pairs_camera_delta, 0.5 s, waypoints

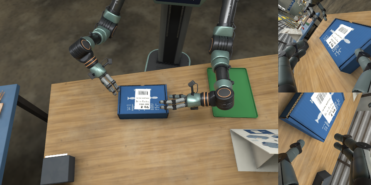R -121 -11 867, 56 75 35, 44 9 -90, 69, tips 0 -56 145, 12 30 146, -12 30 147. L 122 38 816, -91 6 41, 38 -24 89, 114, tips 0 78 139, 12 -53 146, -12 -53 147. Base. Camera 922, -5 -44 -90

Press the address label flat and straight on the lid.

R: position x=-4 y=-16 z=-16 rotation rx=-0.1 ry=+0.0 rz=-0.2 grip=-24 thumb thumb_x=+0 thumb_y=+25 thumb_z=+1 index index_x=+0 index_y=+0 index_z=+0 middle middle_x=+0 middle_y=+1 middle_z=+0 | L: position x=+26 y=-33 z=-27 rotation rx=-0.2 ry=+0.0 rz=+0.3 grip=-24 thumb thumb_x=+0 thumb_y=-23 thumb_z=+6 index index_x=+0 index_y=+0 index_z=+0 middle middle_x=+0 middle_y=+0 middle_z=+0 | base forward=+0 left=+0 turn_left=+0.0
